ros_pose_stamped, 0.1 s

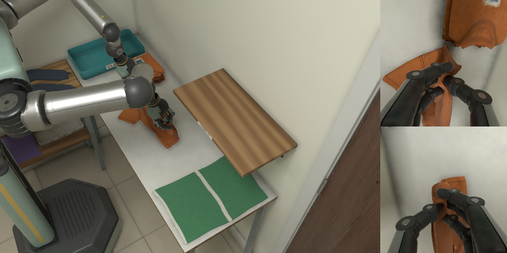R 579 -157 887, 28 -12 -95, -96 -6 -28, 2, tips 0 -9 145, 23 -1 144, 0 11 147, -23 -3 145. L 559 147 887, 27 1 -96, 96 7 27, 3, tips 0 8 144, 23 6 144, 0 -12 147, -23 -3 146. Base. Camera 175 -1086 2130, 30 54 -78, 88 -48 1
right_pose: {position: {x: 0.5788, y: -0.1573, z: 0.8873}, orientation: {x: -0.714, y: 0.682, z: -0.147, w: 0.053}}
right_gripper: {position: 0.0016}
right_thumb: {thumb_x: 0.0000, thumb_y: -0.0087, thumb_z: 0.1446}
right_index: {index_x: 0.0230, index_y: -0.0011, index_z: 0.1444}
right_middle: {middle_x: 0.0000, middle_y: 0.0106, middle_z: 0.1473}
right_ring: {ring_x: -0.0230, ring_y: -0.0031, ring_z: 0.1453}
left_pose: {position: {x: 0.5588, y: 0.1473, z: 0.8867}, orientation: {x: 0.674, y: 0.725, z: 0.099, w: 0.096}}
left_gripper: {position: 0.0027}
left_thumb: {thumb_x: 0.0000, thumb_y: 0.0085, thumb_z: 0.1439}
left_index: {index_x: 0.0230, index_y: 0.0058, index_z: 0.1437}
left_middle: {middle_x: 0.0000, middle_y: -0.0119, middle_z: 0.1470}
left_ring: {ring_x: -0.0230, ring_y: -0.0027, ring_z: 0.1456}
base: {forward: 0.0000, left: 0.0000, turn_left: 0.000}

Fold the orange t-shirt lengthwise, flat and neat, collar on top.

right_pose: {position: {x: 0.5687, y: -0.1579, z: 0.8785}, orientation: {x: -0.713, y: 0.682, z: -0.148, w: 0.059}}
right_gripper: {position: 0.0000}
right_thumb: {thumb_x: 0.0000, thumb_y: 0.0031, thumb_z: 0.1392}
right_index: {index_x: 0.0230, index_y: -0.0020, index_z: 0.1440}
right_middle: {middle_x: 0.0000, middle_y: 0.0013, middle_z: 0.1438}
right_ring: {ring_x: -0.0230, ring_y: -0.0068, ring_z: 0.1439}
left_pose: {position: {x: 0.5481, y: 0.1470, z: 0.8776}, orientation: {x: 0.674, y: 0.725, z: 0.104, w: 0.099}}
left_gripper: {position: 0.0000}
left_thumb: {thumb_x: 0.0000, thumb_y: -0.0012, thumb_z: 0.1391}
left_index: {index_x: 0.0230, index_y: 0.0069, index_z: 0.1432}
left_middle: {middle_x: 0.0000, middle_y: -0.0034, middle_z: 0.1439}
left_ring: {ring_x: -0.0230, ring_y: 0.0021, ring_z: 0.1434}
base: {forward: -0.0001, left: -0.0001, turn_left: 0.000}
